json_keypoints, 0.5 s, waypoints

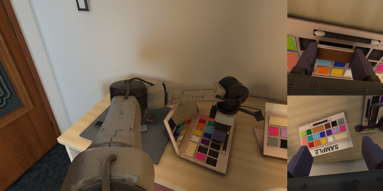R 515 -51 1088, 0 0 -100, 0 100 0, 94. L 558 133 819, 0 0 -100, -100 8 0, 65. Base. Camera 11 182 1290, 76 36 -54, 41 -91 -3
{"right": {"points": [515.3, -51.4, 1207.7, 515.3, -108.4, 1087.7, 515.3, 5.6, 1087.7]}, "left": {"points": [557.8, 132.4, 939.5, 515.5, 135.9, 819.5, 600.1, 129.5, 819.4]}, "base": [0.0, 0.0, 0.000]}

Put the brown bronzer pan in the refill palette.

{"left": {"points": [557.2, 132.2, 929.4, 519.7, 135.3, 809.5, 594.4, 129.6, 809.4]}, "base": [-0.1, 0.0, 0.000]}
